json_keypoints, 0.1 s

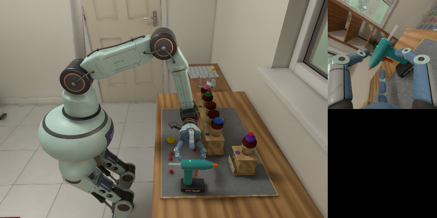R 411 -257 885, -9 -99 -5, -1 5 -100, 67, tips 0 -41 146, 36 20 146, -36 20 147. Base. Camera 305 -843 1487, 1 83 -56, 100 -3 -3
{"arm": {"points": [421.9, -137.4, 890.7, 411.1, -258.9, 927.9, 410.6, -254.5, 841.4], "thumb": [0.0, -41.3, 146.3], "index": [35.9, 20.4, 146.2], "middle": [-35.8, 20.5, 146.7]}, "base": [0.0, 0.0, 0.000]}

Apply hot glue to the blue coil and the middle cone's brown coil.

{"arm": {"points": [418.9, -165.1, 885.6, 407.1, -286.6, 922.9, 406.6, -282.1, 836.2], "thumb": [0.0, -41.5, 146.4], "index": [36.2, 20.4, 146.3], "middle": [-36.1, 20.6, 146.8]}, "base": [0.2, 0.0, 0.000]}
